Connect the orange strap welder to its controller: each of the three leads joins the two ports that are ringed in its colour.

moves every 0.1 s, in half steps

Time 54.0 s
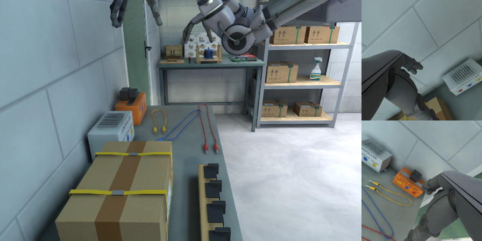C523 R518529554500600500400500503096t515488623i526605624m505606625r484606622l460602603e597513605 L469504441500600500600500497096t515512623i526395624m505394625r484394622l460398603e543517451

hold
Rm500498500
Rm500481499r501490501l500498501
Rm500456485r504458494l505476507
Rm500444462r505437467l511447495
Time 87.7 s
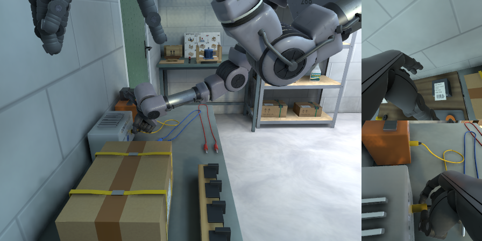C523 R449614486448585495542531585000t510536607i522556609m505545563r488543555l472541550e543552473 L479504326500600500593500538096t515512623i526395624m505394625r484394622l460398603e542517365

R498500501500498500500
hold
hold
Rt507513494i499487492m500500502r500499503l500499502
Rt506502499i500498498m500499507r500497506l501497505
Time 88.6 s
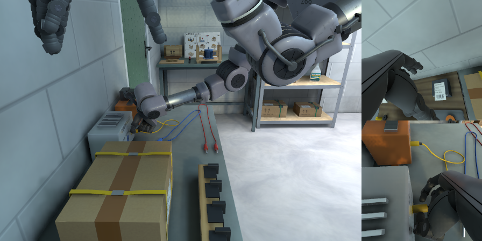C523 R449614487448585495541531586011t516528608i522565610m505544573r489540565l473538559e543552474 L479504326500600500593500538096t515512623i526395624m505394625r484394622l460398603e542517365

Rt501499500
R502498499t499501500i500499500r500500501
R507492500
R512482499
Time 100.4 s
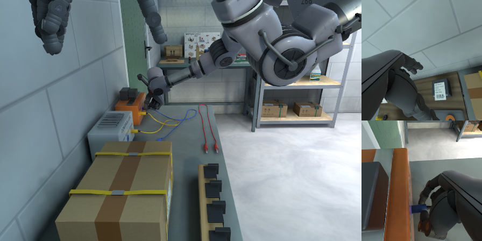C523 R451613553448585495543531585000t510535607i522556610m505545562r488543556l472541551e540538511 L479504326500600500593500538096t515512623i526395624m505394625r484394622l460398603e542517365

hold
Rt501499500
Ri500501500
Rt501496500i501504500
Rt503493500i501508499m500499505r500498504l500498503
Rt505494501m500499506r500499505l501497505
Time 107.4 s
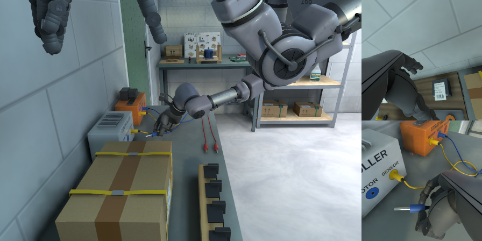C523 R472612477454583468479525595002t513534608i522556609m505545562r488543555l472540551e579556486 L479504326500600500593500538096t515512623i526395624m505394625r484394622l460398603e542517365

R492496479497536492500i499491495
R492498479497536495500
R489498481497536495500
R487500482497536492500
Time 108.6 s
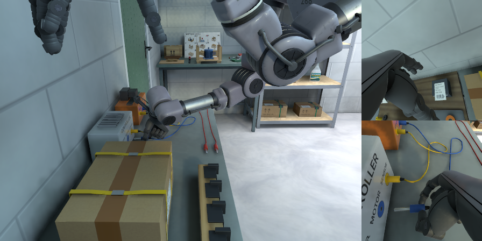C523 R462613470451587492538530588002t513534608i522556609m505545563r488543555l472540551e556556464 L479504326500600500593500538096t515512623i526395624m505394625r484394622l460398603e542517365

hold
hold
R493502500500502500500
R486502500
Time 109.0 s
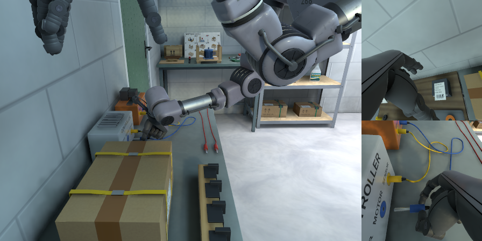C523 R462614470452587492539530587002t513534608i522556609m505545563r488543555l472540551e555556464 L479504326500600500593500538096t515512623i526395624m505394625r484394622l460398603e542517365

R481500501500502500500
R481500501500504500500
R480498499
R481500501
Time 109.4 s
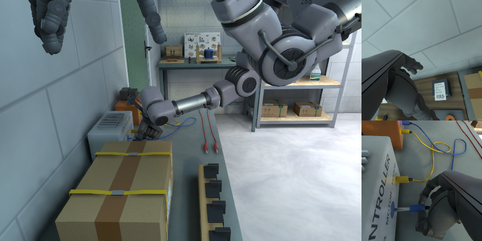C523 R457613470451587493540530587002t513534608i522556609m505545563r488543555l472540551e550555463 L479504326500600500593500538096t515512623i526395624m505394625r484394622l460398603e542517365

R481500501
R483498500500502500500
R483496500
R483496500500502500500
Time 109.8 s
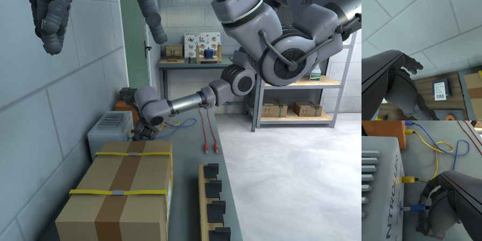C523 R454613470452587493541529586002t513534608i522556609m505545563r488543555l472540551e546553462 L479504326500600500593500538096t515512623i526395624m505394625r484394622l460398603e542517365

R480496499500502500500t504512495i499489494
R477496499500502500500t505513494i499488493
R480496499t505515492i499486491
R478494500t506517491i499484489
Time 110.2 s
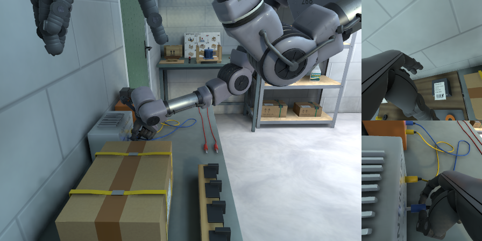C523 R452614470452588494543529585001t512535608i522556609m505545563r488543555l472540551e543552462 L480504326500600500593500538096t515512623i526395624m505394625r484394622l460398603e542517365

R476492500500500503500t506519490i499482488
R474492498t507519490
R473490499
R470490499
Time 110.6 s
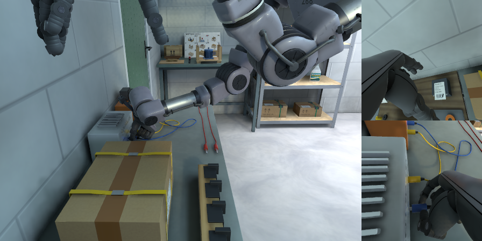C523 R450613470452587494543529585000t511536607i522557609m505545563r488543555l472540551e541551461 L480505326500600500593500538096t515512623i526395624m505394625r484394622l460398603e542517365

R472490498
R470490499
R470490499
R470490499
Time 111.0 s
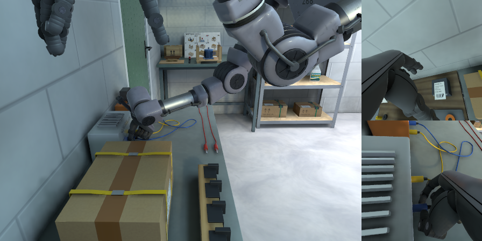C523 R448614470452588494543529585000t510536607i522557609m505545563r488543555l472540551e539550461 L480505326500600500593500538096t515512623i526395624m505394625r484394622l460398603e542517365

R468490500
R470490499
R480492499501498504500
R488496501500498507500
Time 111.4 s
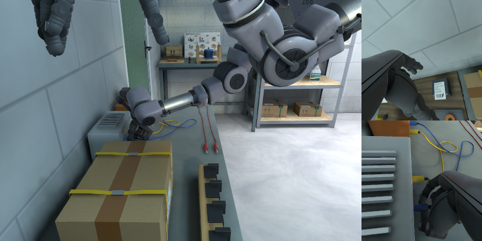C523 R448614470451587494543530585000t509537607i522557609m505545563r488543555l472540551e539550461 L480505326500600500593500538096t515512623i526395624m505394625r484394622l460398603e542517365

R496498501500500507500
R500498500500500507500
R500500500
Rt508519490i498481487
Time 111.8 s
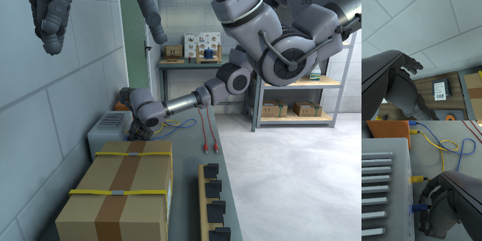C523 R448614470448585495542531585000t510536607i522557609m505545563r488543555l472540551e542552461 L479504326500600500593500538096t515512623i526395624m505394625r484394622l460398603e542517365

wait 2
Rt508517491i499483489m500499501r500499501l500500501
Rt506508496i499492494m500499505r500498504l500499504
Rt505497500i501503499m500497508r500498506l501498507
Rt504493501i501507500m500500507r500497508l500499506
Rt505493502i501508501m500500506r500498507l500499505
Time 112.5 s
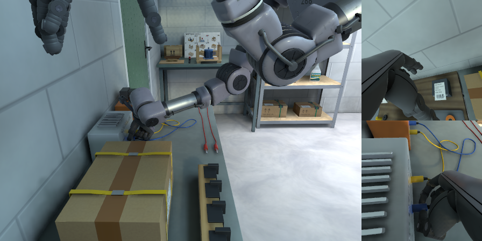C523 R448614470448585494542531585003t513533607i522560609m505543570r489541561l473538557e542552461 L479504326500600500593500538096t515512623i526395624m505394625r484394622l460398603e542517365

Rt504494501i501507501m500501504r500499505
Rt501498500i500502500m500500503
Ri500499500
R503494500t499501500
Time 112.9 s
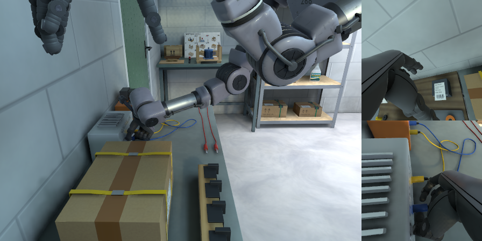C523 R448613470448585494542531585011t516528608i523565609m505544574r489540566l473538559e542552461 L479504326500600500593500538096t515512623i526395624m505394625r484394622l460398603e542517365

R510484500m500500501
R517474500500496500500
R526466499500490500500
R536466499501482502500
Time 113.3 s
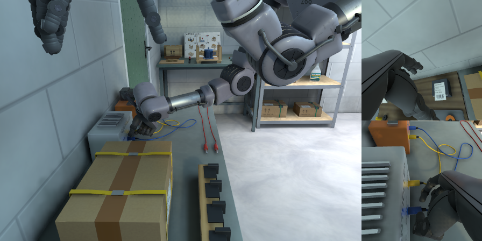C523 R451609470448585493540531586010t516529608i522564609m505544574r489540566l473538559e547554463 L479504326500600500593500538096t515512623i526395624m505394625r484394622l460398603e542517365

R547470501502472503500
R558480503503466505500
R562494505503462505500
R562504505503462505500
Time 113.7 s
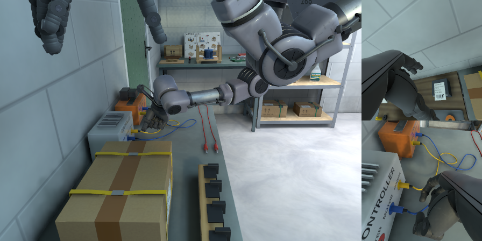C523 R462604470448584484519530593010t516529608i522564609m505544574r489540566l473538559e564557470 L479504326500600500593500538096t515512623i526395624m505394625r484394622l460398603e542517365

R563508507503462505500
R565510509502462506500
R566512508502460506500
R565512509503462505500
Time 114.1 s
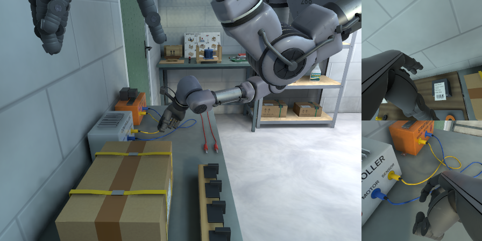C523 R478606471453582469486528595010t516529608i522564609m505544574r489540566l473538559e584556479 L479504326500600500593500538096t515512623i526395624m505394625r484394622l460398603e542517365

R561512507503462505500
R562512505502462506500
R565512509502462506500
R565512509503462505500
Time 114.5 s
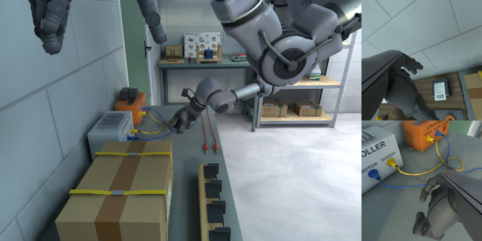C523 R492608472460582458459524588010t516529608i522564609m505544574r489540566l473538559e601550489 L479504326500600500593500538096t515512623i526395624m505394625r484394622l460398603e542517365

R562512508503462505500
R562512505501462504500
R563512507501460504500
R561512507503462505500
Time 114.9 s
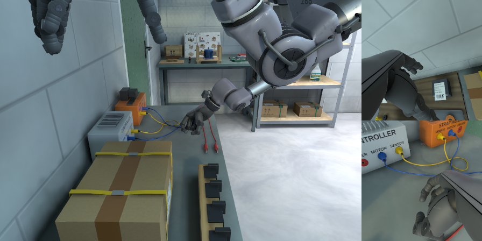C523 R505610473469581451437521575010t516529608i522564609m505544574r489540566l473538559e612542499 L479504326500600500593500538096t515512623i526395624m505394625r484394622l460398603e542517365

R561512507503462505500
R562512505502462503500
R563512507501462504500
R558510506502464506500
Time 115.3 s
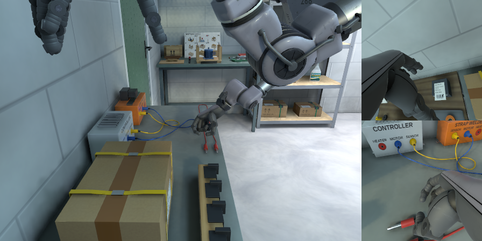C523 R519613474482582446418517554010t516529608i522564609m505544574r489540566l473538559e619533507 L479504326500600500593500538096t515512623i526395624m505394625r484394622l460398603e542517365

R549508505502470503500
R536506502501478502500
R526506502501484502500
R515504504501490502500
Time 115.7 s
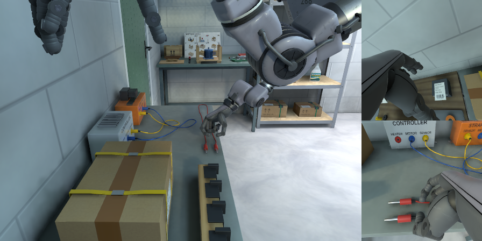C523 R529615475491582444407514535010t516529608i522564609m505544574r489540566l473538559e622528511 L479504326500600500593500538096t515512623i526395624m505394625r484394622l460398603e542517365

R506500501
hold
hold
hold
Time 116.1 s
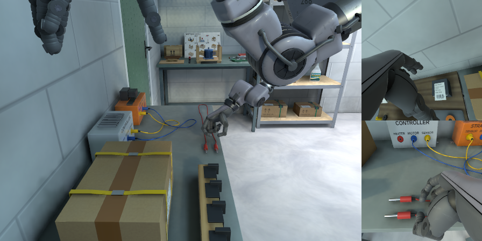C523 R530615475492582444407513533010t516529608i522564609m505544574r489540566l473538559e622527512 L479504326500600500593500538096t515512623i526395624m505394625r484394622l460398603e542517365

R500506490
R502512479
R504520471
R504524468
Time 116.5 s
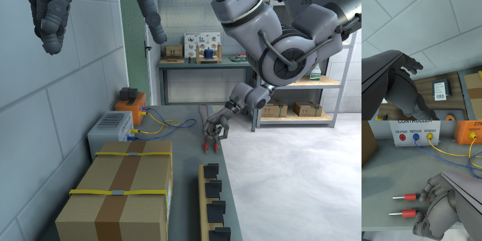C523 R531617471492582444407513533010t516529608i522564609m505544574r489540566l473538559e623530506 L479504326500600500593500538096t515512623i526395624m505394625r484394622l460398603e542517365

R502526474
R502528486
R500522497
R500516500
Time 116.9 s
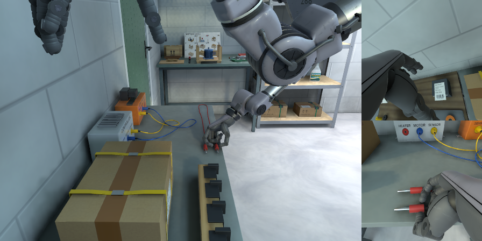C523 R531623468492582444407513533010t516529608i522564609m505544574r489540566l473538559e623534500 L479504326500600500593500538096t515512623i526395624m505394625r484394622l460398603e542517365

hold
Rl500500501
hold
hold
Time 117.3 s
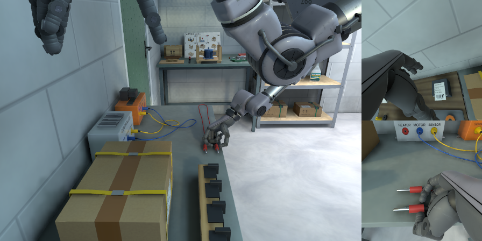C523 R531623468492583446407512533010t516529608i522564609m505544574r489540566l473537559e623534499 L479504326500600500593500538096t515512623i526395624m505394625r484394622l460398603e542517365

Rr500501500
Rt500501500i500499500
Rt500504500i500496500
Rt500505500i500495500
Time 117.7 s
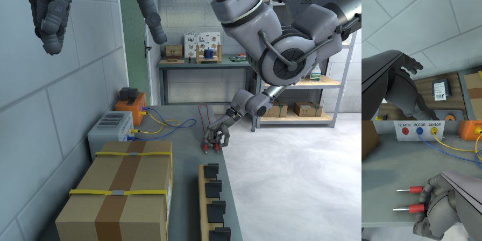C523 R531623468492584446407512533008t516530609i522563609m505544574r489540566l473537559e623534499 L479504326500600500593500538096t515512623i526395624m505394625r484394622l460398603e542517365

Ri500495500
Rt500503500i500495500
Rt501504497i500495497m500500499l500501500
Rt502512494i499488493m500500497r500500497l500501498
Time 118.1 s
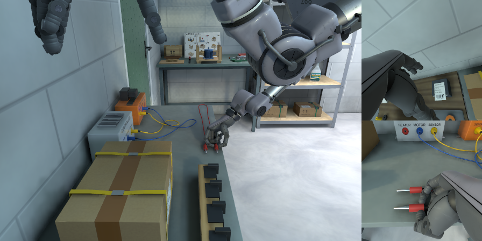C523 R531623468492584446407512533003t515533609i522558610m505544574r489540566l473537559e623534499 L479504326500600500593500538096t515512623i526395624m505394625r484394622l460398603e542517365

Rt503520489i499481487l500500497
Rm500500497r500500497
R503500498m500500497r500500497l500500498
R506490498t504520489m500500497l500500498
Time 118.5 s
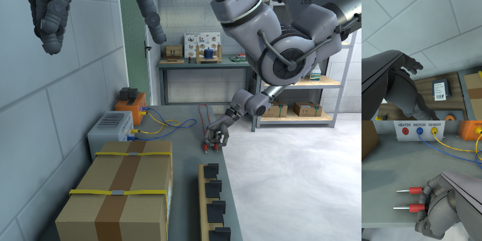C523 R530623468492583445406512533001t514534608i522556608m505544571r489540563l473537556e623534500 L479504326500600500593500538096t515512623i526395624m505394625r484394622l460398603e542517365

R503476498496504498500m500500497r500500497l500500498
R500464500496508498500t505519490i499483490m500500497r500500497l500500498
R494458499496516498500t504514493i499487493m500500497l500501498
R488454496498526497500t504510495i499491495m500500497r500501497l500501498
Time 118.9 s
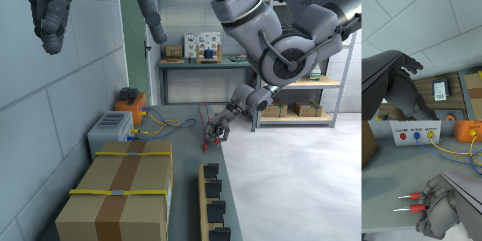C523 R530616468490582444409515539001t513534608i522556609m505544567r488541559l473538554e626531501 L479504326500600500593500538096t515512623i526395624m505394625r484394622l460398603e542517365

R477458492498532497500t504512494i499489494m500500497l500501498
R462464487497534495500t504515493i499487493m500500497l500501498
R451476485497536495500t505517491i499486491m500501498r500501499
R445486484498538494500t504515492i499487492l500501499
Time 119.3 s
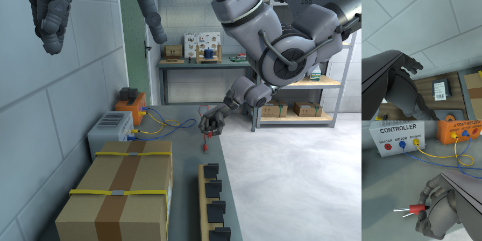C523 R522608466479582447423519560001t513534608i522556609m505544563r488542556l472539551e626535493 L479504326500600500593500538096t515512623i526395624m505394625r484394622l460398603e542517365

R446494482498536494500m500501499r500501499l500501499
R444498483499536496500t504510495i500492495r500501499l500501499
R441498482499536496500
R444498483498536494500
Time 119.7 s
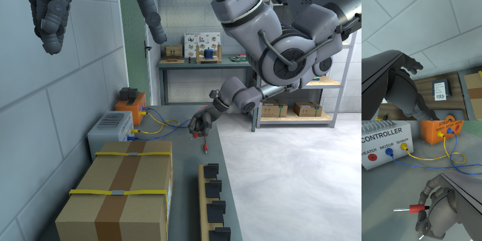C523 R511607463469582452440522577002t513534608i522556609m505545562r488543555l472540550e618544480 L479504326500600500593500538096t515512623i526395624m505394625r484394622l460398603e542517365

R444498483498536494500i499492496
R443500481497536495500
R441500482497538495500
R444498483499536496500
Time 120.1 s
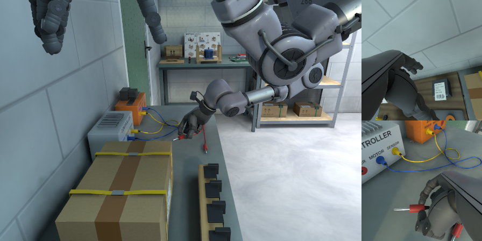C523 R497607459459583461468527591002t514534608i522556609m505545562r488543555l472540550e605552468 L479504326500600500593500538096t515512623i526395624m505394625r484394622l460398603e542517365

R444498483501536494500
R441500482498536494500
R440500483498536494500t503511494i499490494l500500501
R441502485498536494500t503510495i499491495
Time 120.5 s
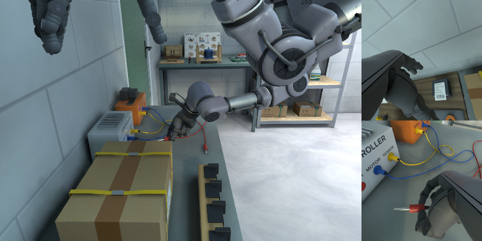C523 R484607456453584473495528596002t514534608i522556609m505545562r488543555l472540550e588556459 L479504326500600500593500538096t515512623i526395624m505394625r484394622l460398603e542517365

R442508487498536494500
R442510490498536494500i499492496
R445514492498536494500i499491495
R451516493497532495500t503513494i499489494
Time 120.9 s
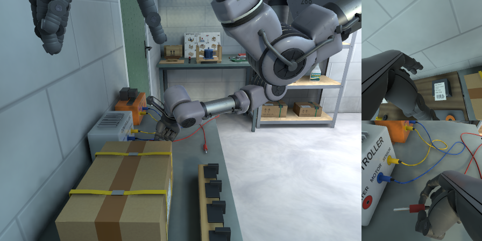C523 R472609454451586485522530593002t513534608i522556609m505545562r488543555l472540551e569557454 L479504326500600500593500538096t515512623i526395624m505394625r484394622l460398603e542517365

R459516497498526497500t504515493i499487493
R466514500499522496500t504517491i499486491
R473512499500514497500t504515492i499487492
R477512499
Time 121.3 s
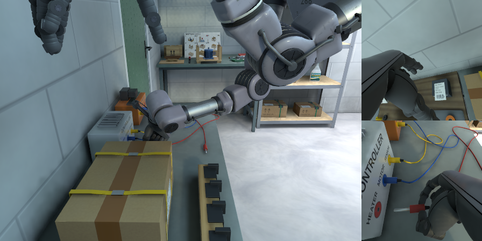C523 R463612453451587492538530588002t513534608i522556609m505545562r488543555l472540551e556555451 L479504326500600500593500538096t515512623i526395624m505394625r484394622l460398603e542517365

R486508500t504509496i500492496l500500499
R494502502
hold
hold
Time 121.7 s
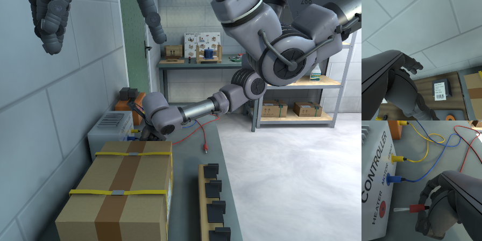C523 R462613453451587492538529588002t513534609i522556609m505545562r488543555l472540550e554554451 L479504326500600500593500538096t515512623i526395624m505394625r484394622l460398603e542517365

R494500499
R486500500498502501500
R481500501498504501500
R481500501501504502500
